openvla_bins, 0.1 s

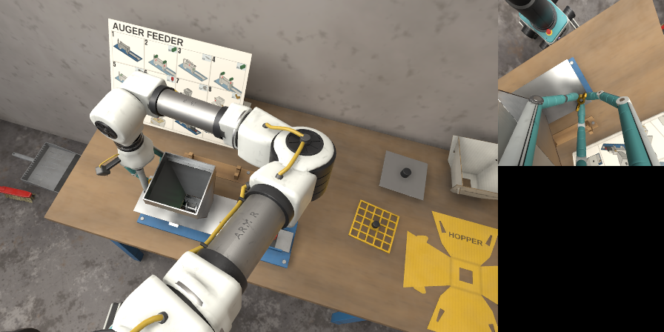R -261 41 898, -4 46 89, -24 -86 44, 14, tips 0 -13 199, 11 7 200, -12 8 200. Base. Camera 933, 4 -46 -89

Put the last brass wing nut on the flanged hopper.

128 128 128 128 128 128 15 128 121 129 137 134 131 119 135 132 128 128 128
